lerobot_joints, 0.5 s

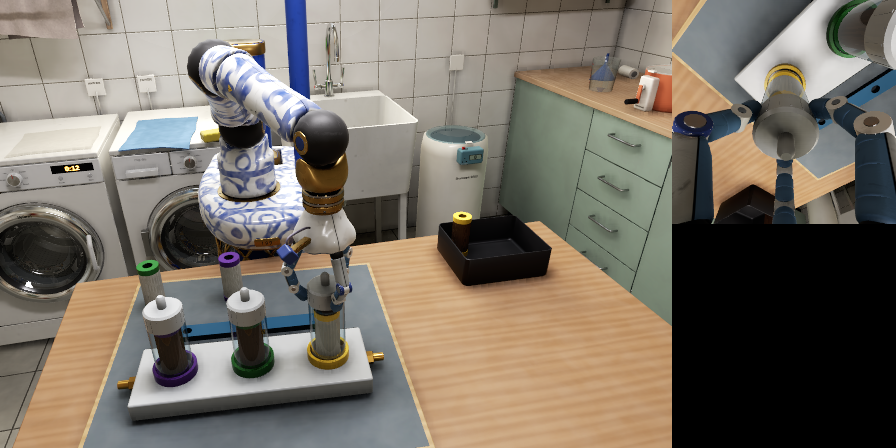R joints 9 52 45 64 -35 77 -168, 626 134 1036, 1 0 -100, -94 -34 -1, 51, tips 0 -32 146, 30 17 146, -29 18 145. Torso joints 582. Base. Camera 1278 70 1507, -88 11 -47, 13 99 -2
{"j1.pos": 9.1, "j2.pos": 51.7, "j3.pos": 45.5, "j4.pos": 64.1, "j5.pos": -35.4, "j6.pos": 76.7, "j7.pos": -167.8, "grip.pos": 36, "thumb_x.pos": 0.0, "thumb_y.pos": -31.7, "thumb_z.pos": 146.0, "index_x.pos": 29.9, "index_y.pos": 17.4, "index_z.pos": 146.1, "middle_x.pos": -28.9, "middle_y.pos": 17.6, "middle_z.pos": 145.4, "t1.pos": 582.0, "forward.pos": 0.0, "left.pos": 0.0, "turn_left.pos": 0.0}

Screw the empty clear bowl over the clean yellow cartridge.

{"j1.pos": 9.0, "j2.pos": 51.6, "j3.pos": 45.5, "j4.pos": 63.5, "j5.pos": -35.3, "j6.pos": 77.5, "j7.pos": -168.2, "grip.pos": 25, "thumb_x.pos": 0.0, "thumb_y.pos": -12.4, "thumb_z.pos": 139.0, "index_x.pos": 4.4, "index_y.pos": 3.5, "index_z.pos": 135.8, "middle_x.pos": -5.1, "middle_y.pos": 3.6, "middle_z.pos": 135.0, "t1.pos": 581.8, "forward.pos": -0.1, "left.pos": -0.1, "turn_left.pos": 0.0}
